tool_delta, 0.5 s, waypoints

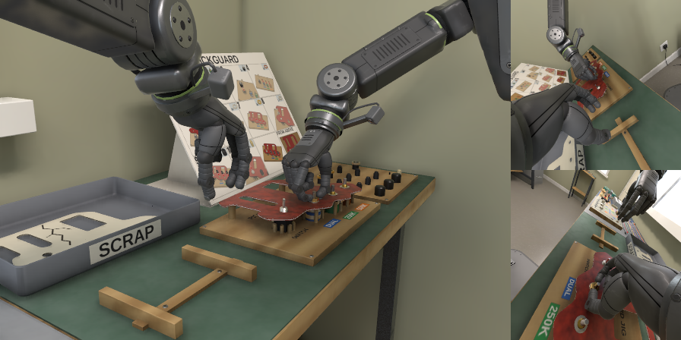R 96 243 697, 9 99 -12, -73 -1 -68, 6, tips 14 26 90, 15 52 90, 5 36 58, -8 33 52, -18 33 47. L -38 164 532, 0 100 0, -52 0 -85, 40, tips 13 -13 104, 20 -66 105, 6 -65 105, -8 -34 56, -18 -33 50. Base. Camera 273, 0 26 96, 100 -1 0

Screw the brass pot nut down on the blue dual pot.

R501502500515503395496t501505498i500498499m500500503r500501502l500500502 L499501500500500500499t500500500i500501500m500499500r499500500l500500500 B500500500
